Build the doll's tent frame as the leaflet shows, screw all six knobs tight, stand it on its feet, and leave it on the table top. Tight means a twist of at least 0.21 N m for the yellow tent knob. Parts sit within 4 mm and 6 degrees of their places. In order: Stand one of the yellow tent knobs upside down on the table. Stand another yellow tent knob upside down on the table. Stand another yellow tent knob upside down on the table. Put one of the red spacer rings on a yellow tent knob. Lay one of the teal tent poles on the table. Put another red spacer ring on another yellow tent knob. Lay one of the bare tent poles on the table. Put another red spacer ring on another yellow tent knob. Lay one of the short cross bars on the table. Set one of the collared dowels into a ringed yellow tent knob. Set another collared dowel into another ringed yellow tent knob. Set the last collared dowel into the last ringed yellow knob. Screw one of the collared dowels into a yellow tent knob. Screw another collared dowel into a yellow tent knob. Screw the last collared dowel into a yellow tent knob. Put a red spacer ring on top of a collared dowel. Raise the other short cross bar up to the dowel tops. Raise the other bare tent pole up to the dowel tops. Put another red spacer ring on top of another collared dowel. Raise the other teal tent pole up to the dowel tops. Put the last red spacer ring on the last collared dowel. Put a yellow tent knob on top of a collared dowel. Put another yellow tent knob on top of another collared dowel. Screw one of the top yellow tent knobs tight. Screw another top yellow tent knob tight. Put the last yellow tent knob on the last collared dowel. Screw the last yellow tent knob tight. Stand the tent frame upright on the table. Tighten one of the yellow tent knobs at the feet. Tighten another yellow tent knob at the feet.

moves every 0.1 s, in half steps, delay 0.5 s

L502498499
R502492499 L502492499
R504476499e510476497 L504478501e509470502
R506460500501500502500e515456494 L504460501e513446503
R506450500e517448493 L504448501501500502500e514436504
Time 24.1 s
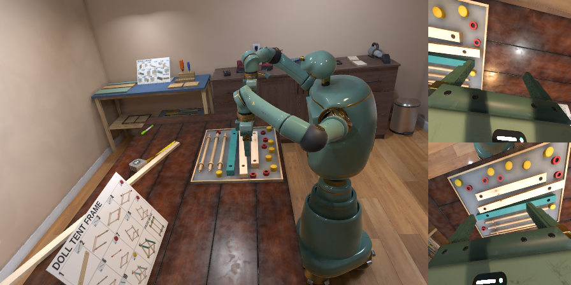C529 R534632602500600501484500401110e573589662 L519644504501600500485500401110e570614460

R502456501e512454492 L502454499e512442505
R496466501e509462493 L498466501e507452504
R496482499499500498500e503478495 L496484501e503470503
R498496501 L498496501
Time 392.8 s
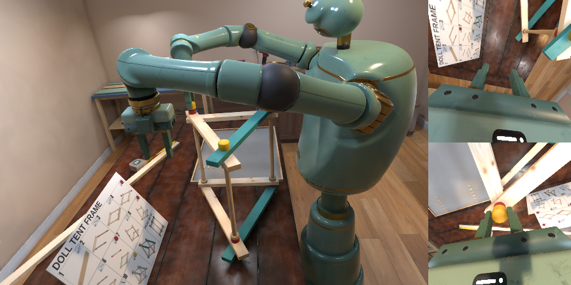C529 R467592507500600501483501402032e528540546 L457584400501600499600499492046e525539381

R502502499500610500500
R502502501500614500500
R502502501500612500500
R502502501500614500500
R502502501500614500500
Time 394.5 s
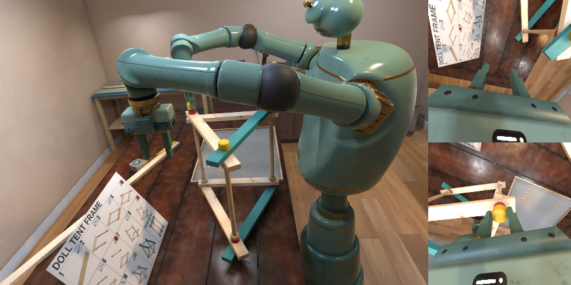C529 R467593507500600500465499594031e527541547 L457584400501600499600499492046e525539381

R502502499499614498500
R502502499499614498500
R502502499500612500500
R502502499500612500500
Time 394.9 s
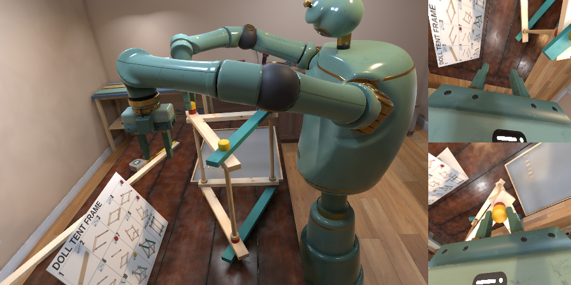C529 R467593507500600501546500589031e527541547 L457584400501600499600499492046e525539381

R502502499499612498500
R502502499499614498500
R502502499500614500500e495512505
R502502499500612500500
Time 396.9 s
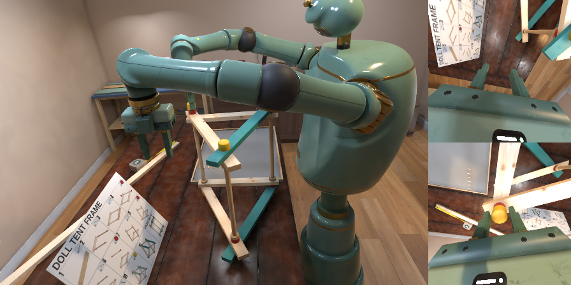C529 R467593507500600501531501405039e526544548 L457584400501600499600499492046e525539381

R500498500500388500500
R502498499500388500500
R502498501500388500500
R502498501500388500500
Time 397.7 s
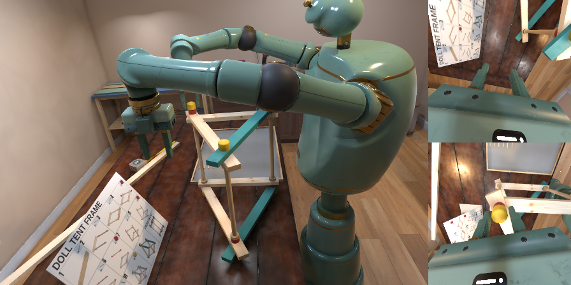C529 R467593507500600501596500529039e527542547 L457584400501600499600499492046e525539381

R500498500498388501500
R501498502500386500500
R502500501500388500500
R502500499500388500500
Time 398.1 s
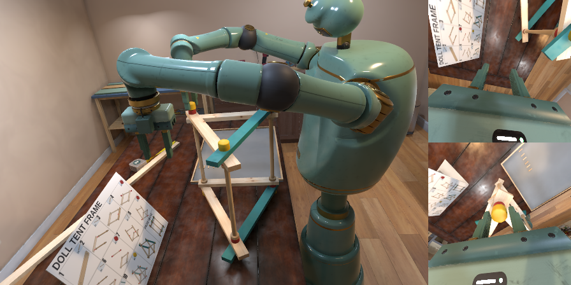C529 R467593507500600501533499594039e527541547 L457584400501600499600499492046e525539381

R502498499500390500500
R502498499500388500500
R501498502498388501500
R501498502498390501500
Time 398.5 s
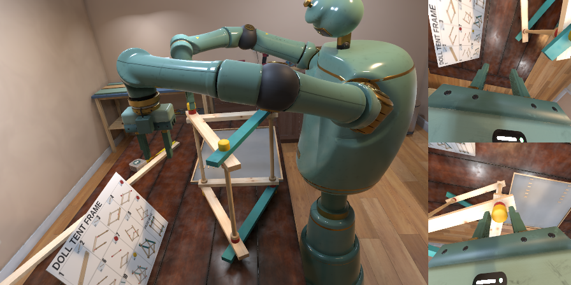C529 R467593507500600501463499593039e527541547 L457584400501600499600499492046e525539381

R500498500500388500500
R502500499500386500500
R502500499500388500500
R502500499500388500500
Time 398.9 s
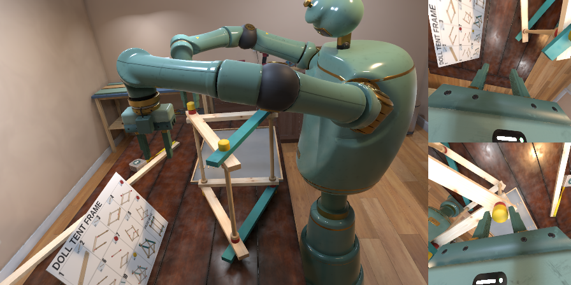C529 R467593507500600501406500534039e527541547 L457584400501600499600499492046e525539381

R502498499500388500500
R500498500500396500500
R500498500500434500500
R502500499500476500461
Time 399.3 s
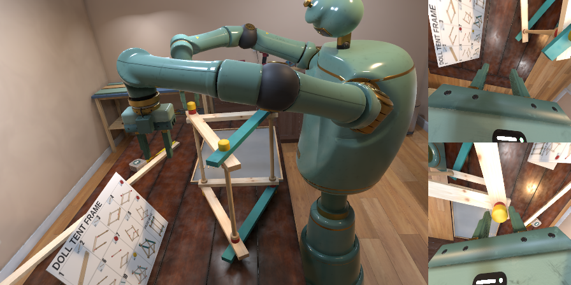C529 R467593507500600501411500454039e528540547 L457584400501600499600499492046e525539381

R502500501
hold
hold
R502500499500508500500
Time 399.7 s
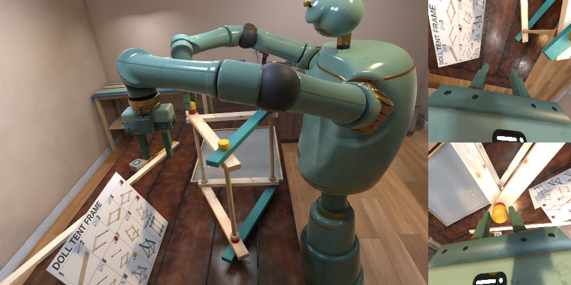C529 R467593507500600501478501402039e528540546 L457584400501600499600499492046e525539381

R502500499500546500500
R502502501500588500500
R501502502500608500500
R501502502500612500500
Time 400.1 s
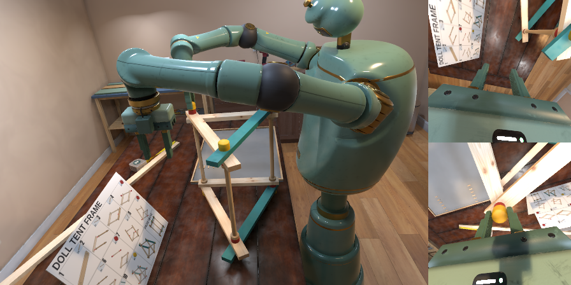C529 R467593507500600501483501402032e528540547 L457584400501600499600499492046e525539381

R502502501500612500500
R502502501500612500500
R502502501500612500500
R502502501500612500500
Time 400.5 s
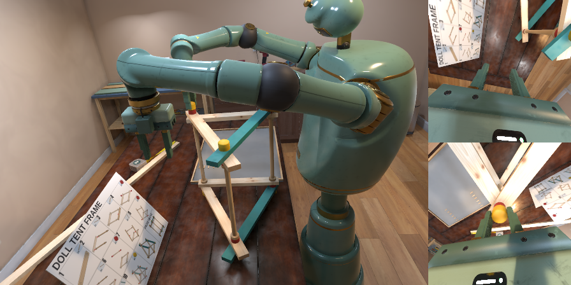C529 R467593507500600501451500413032e528540547 L457584400501600499600499492046e525539381

R502502501499614498500
R502502501499614498500
R502502501500612500500
R502502501500612500500
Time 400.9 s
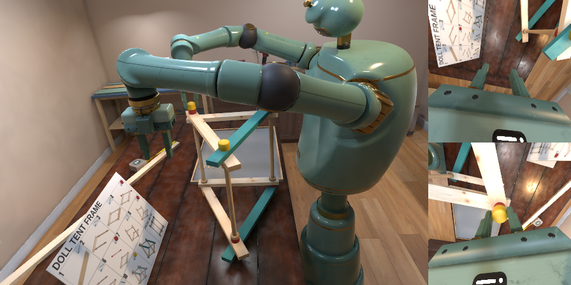C529 R467593507500600501401500486032e528540547 L457584400501600499600499492046e525539381

R502502501499612498500
R502502501499612498500
R504502499499612498500
R504502499500612500500
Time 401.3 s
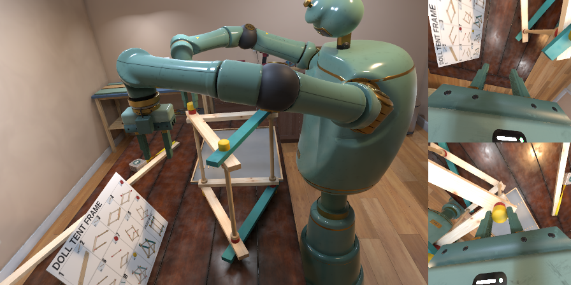C529 R467593507499600501417499556032e527541547 L457584400501600499600499492046e525539381

R504502499500614500500
R504502499499612498500
R504502499499612498500
R504502499500612500500
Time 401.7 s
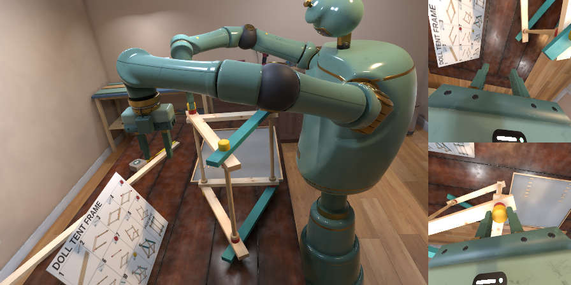C529 R467593507499600501485499599032e527541547 L457584400501600499600499492046e525539381

R502502499500612500500
R502502499500612500500
R502502499500612500500
R502502499500612500500
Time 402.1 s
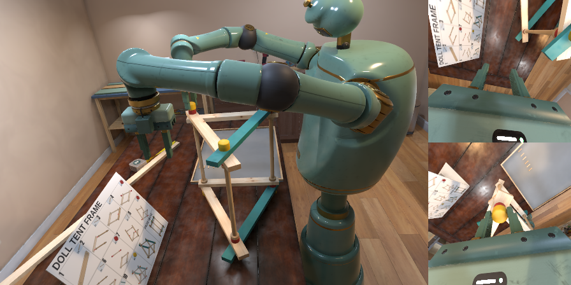C529 R467593507499600501563500577032e527541547 L457584400501600499600499492046e525539381

R502502499500614500500
R502502499500614500500
R502502499500612500500
R502502499500604500500
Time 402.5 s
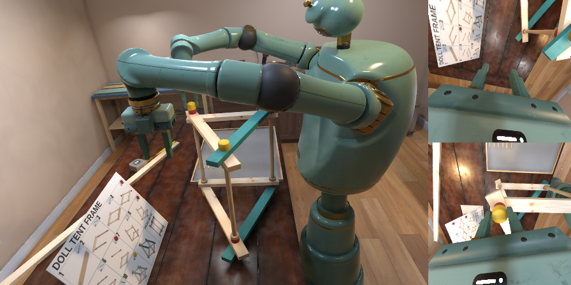C529 R467593507500600501600500506032e527542547 L457584400501600499600499492046e525539381

R500502500500568500500
hold
R500502500500504500500
hold
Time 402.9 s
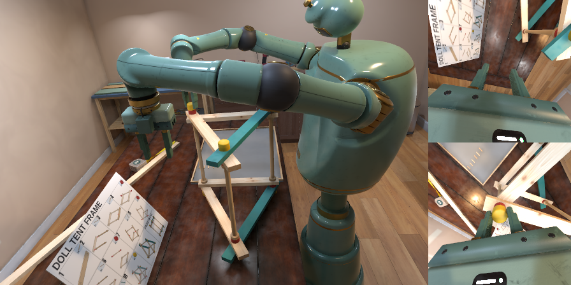C529 R467593507500600501571501430032e527542548 L457584400501600499600499492046e525539381

R500502500500500500510
R500502500500498500507
hold
hold
